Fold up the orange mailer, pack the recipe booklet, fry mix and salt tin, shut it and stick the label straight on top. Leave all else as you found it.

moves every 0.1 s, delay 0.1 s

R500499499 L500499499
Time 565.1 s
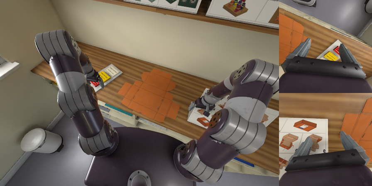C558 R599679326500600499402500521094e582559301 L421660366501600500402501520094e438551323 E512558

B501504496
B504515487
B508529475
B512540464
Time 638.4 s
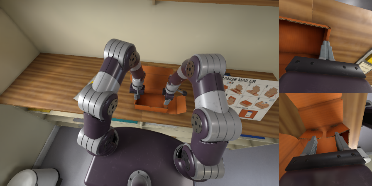C557 R548678348500600501483501401061e549561312 L492677351491599491401492514000e483559326 E512558

R506488495500508500500
R510484494500515500460
R512485493500518500460
R514489493500518500460
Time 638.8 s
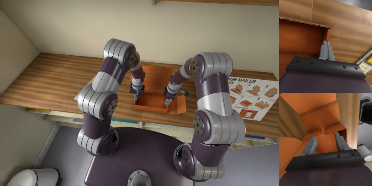C557 R551673346500600501468501405035e551556308 L491677351491599491401492514000e482559325 E512558

R517493492500518500478
R518496492500518500500
R519499492499518500500
R520500493499518500500
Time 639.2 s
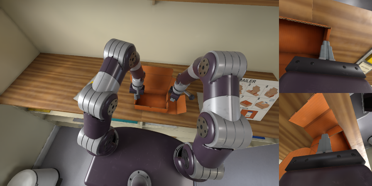C557 R559670343500600501443501418000e555554305 L491677351491599491401492514000e482559325 E512558

R520500493500518500500
R520500492500518500500
R520500492500518500500
R520501493500518499500
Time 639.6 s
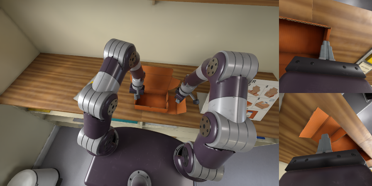C557 R568670339500600501422500437000e561553304 L491677351491599491401492514000e482559325 E512558

R519503494500518499500
R519505496500517500500
R519507497500518500500
R518509498500518500500
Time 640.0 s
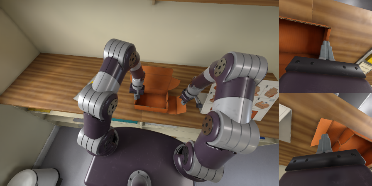C557 R577672337500600501408500461000e567555304 L491677351491599491401492514000e482559325 E512558

R517511499500518500500
R517512500500518499500
R517512501500518499500
R516513501500518500500
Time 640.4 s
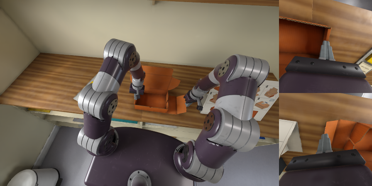C557 R584677337500600501401500489000e572560306 L491677350491599491401492514000e482559325 E512558

R517513500500518500500
R516511500500516500500
R509506500500510500500
hold
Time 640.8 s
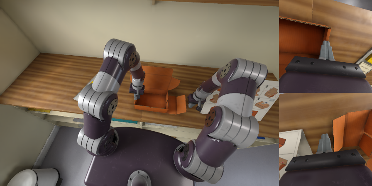C557 R591683337499600500401499514000e577564308 L491677350491599491401492514000e482559325 E512558

hold
hold
hold
R500500500
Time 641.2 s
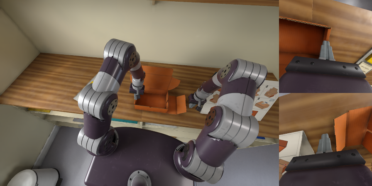C557 R592683337500600500401500515000e577564308 L491677351491599491401492514000e482559325 E512558

R500511499500500499500 L500504500
R499529498 L500505500
R490532500 L500506500
R475518503
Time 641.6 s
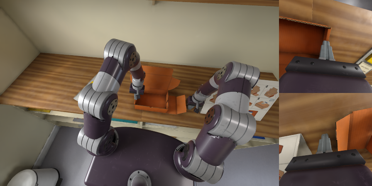C557 R590693337500600500401500515000e577572312 L491677351491599491401492514000e482559326 E512558

R467506504
R468501504
R475502504
R484505502
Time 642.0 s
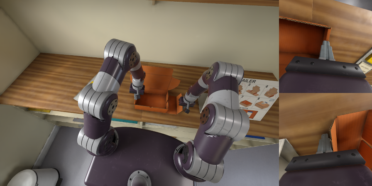C557 R578695339501600500401501515000e569572315 L491677351491599491401492514000e483559326 E512558

R489506502
R489503502
R489502502
R492502501
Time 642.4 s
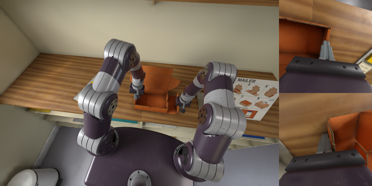C557 R573696340501600500401501515000e566573317 L491677351490599491401492514000e482559326 E512558

hold
hold
R496501501
R495499501
R495498501500501502500
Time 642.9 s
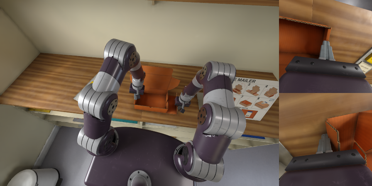C557 R573696340501600500401501515000e565573317 L491677351490599491401491514000e482559326 E512558

R496497501
R496496501501500504500
R496496501501500505500
R497495500501500506500 L500506499
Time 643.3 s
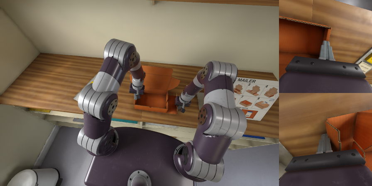C557 R573694340497600501401497515000e567572316 L491677351490599491401492514000e482559326 E512558

R496494500501500507500
R495492501501500507500
R494491501501500507500
R492489501500500508500
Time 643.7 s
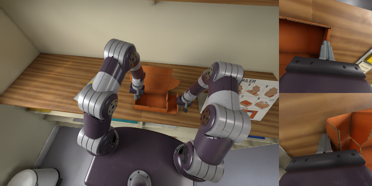C557 R572692340488599502402487515000e570570313 L491677351490599491401491514000e482559326 E512558

R491488501499500509500
R493492501
hold
R496500501500501501500
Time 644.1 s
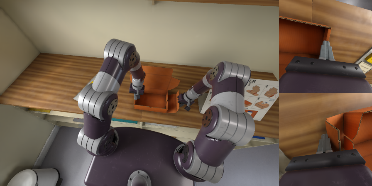C557 R570688340479598502403479515000e571569311 L491677351490599491401491514000e482559326 E512558

hold
hold
hold
R488492502500500509500
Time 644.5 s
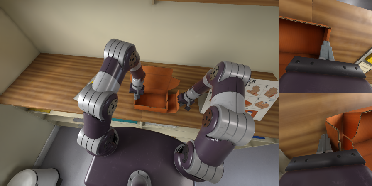C557 R570687340479598502403479515000e571569311 L491677351490599491401491514000e482559326 E512558

R478482503500501516500
R473483504500501515500
R474487504498501512500
R477492503498501508500
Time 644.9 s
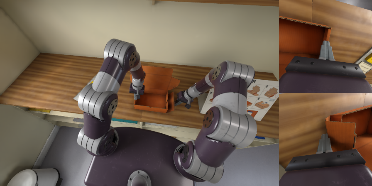C557 R561681342460592500410460517000e572567310 L491677351490599491401492514000e482559326 E512558

R483494501498500505500
R500488498498500505500
R516482495498501505540
R514486493497501505540
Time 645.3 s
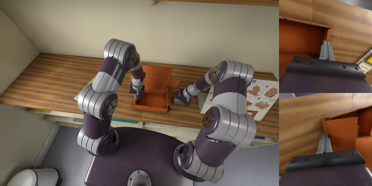C557 R560676341453588498413455519009e573566309 L491677351491599491401492514000e483559325 E512558

R503495493495500505540
R488500495492500503525
R476501497490500500509
R469504500489498495500
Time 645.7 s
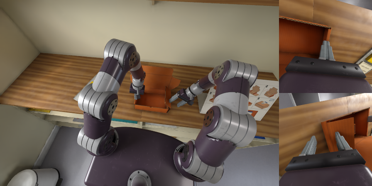C557 R556675339450586488415454524060e571567311 L491677351491599491401492514000e482559325 E512558

R468507503488497491496
R471506502489497491500
R476503499491497492497
R486507497492495490500
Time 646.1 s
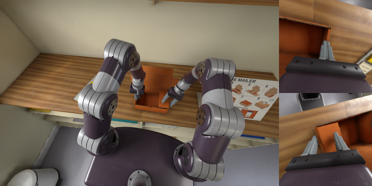C557 R545677339463588471408470527054e560569317 L491677351491599491401492514000e482559325 E512558

R493513496492494488494
R496517495492493487500
R497520495493493488492
R502521496495494489500
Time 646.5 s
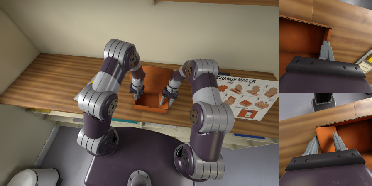C557 R545682338486590458402494519045e551575322 L491677351491599492401492514000e482559326 E512558

R506519496497494490490
R508516496498495493490
R508513497499497496490
R508510497499498497484
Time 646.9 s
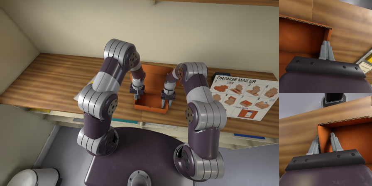C557 R549688337499589455401506513029e549581324 L492677351491599492401492514000e483559326 E512558

R505507498499498497490
R502505498500498498490
R501504498500499499490
R500503499499499499490
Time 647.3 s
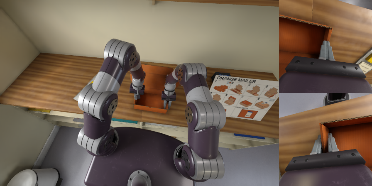C557 R550689337500589455401507513019e549581324 L491677351491599492401492514000e482559326 E512558

R500503499499499498491
R499502499499499498491
R499502499499498498492
hold
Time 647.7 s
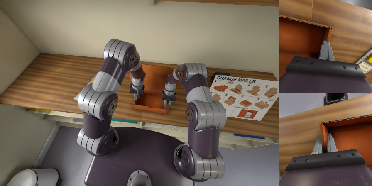C557 R550690337499589455401506514016e549581324 L491677351491599492401492514000e482559326 E512558

hold
hold
hold
hold
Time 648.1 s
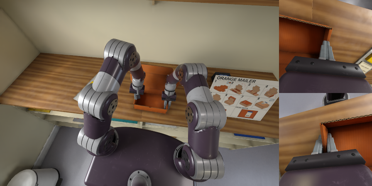C557 R550690337500589455401507514015e549581324 L491677351491599492401492514000e482559326 E512558

hold
hold
hold
hold
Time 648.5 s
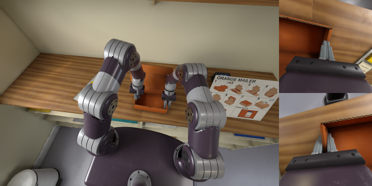C557 R550690337500589455401507514015e549581324 L491677351491599492401492514000e482559326 E512558

R503503498499498498510
R506504498499498498507
R506506498
R503506499
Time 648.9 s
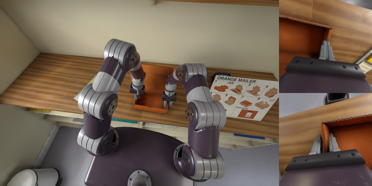C557 R552691337501589454401508513024e550582324 L492677351491599492401492514000e483559325 E512558

R503508499
R503510498
R503511498
R502511497
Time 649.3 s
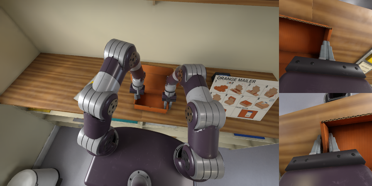C557 R552693338502590457401509512023e550583325 L492677351491599492401493514000e483559326 E512558

hold
R502507496496499501505
R499500496496500502500
R496491496498501502500e499491501 Le501504502
